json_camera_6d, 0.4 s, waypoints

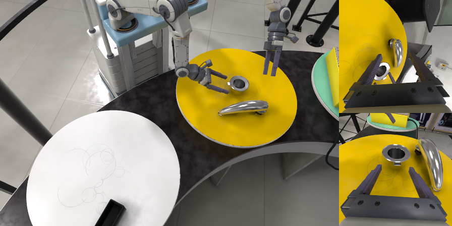R 275 -141 1187, 89 25 37, -3 86 -52, 80. L 452 -182 1093, -9 97 24, 1 24 -97, 80. Camera 1085, 1 -52 -86
{"right": {"position": [0.275, -0.141, 1.187], "rotation": [0.451, -0.450, -0.771, -0.028, 0.856, -0.516], "gripper": 0.080}, "left": {"position": [0.452, -0.182, 1.093], "rotation": [0.996, 0.090, 0.028, 0.005, 0.238, -0.971], "gripper": 0.080}}

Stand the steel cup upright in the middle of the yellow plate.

{"right": {"position": [0.228, -0.163, 1.152], "rotation": [0.450, -0.449, -0.772, -0.026, 0.857, -0.514], "gripper": 0.080}, "left": {"position": [0.452, -0.182, 1.093], "rotation": [0.996, 0.090, 0.027, 0.005, 0.237, -0.971], "gripper": 0.080}}
